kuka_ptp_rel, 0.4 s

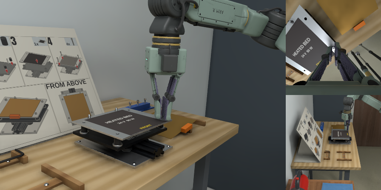R joints -9 112 -81 100 -67 94 115, 449 430 83, 1 0 -100, -6 -100 0, 6. Torso joints 584. Base. Camera -159 628 259, 95 -24 -21, -23 -97 5

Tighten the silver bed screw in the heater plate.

PTP_REL {A1 -0.29, A2 -5.01, A3 4.09, A4 0.92, A5 -4.13, A6 4.46, A7 -32.70}
GRIP(21.5)
SET_torso({t1 1.0})
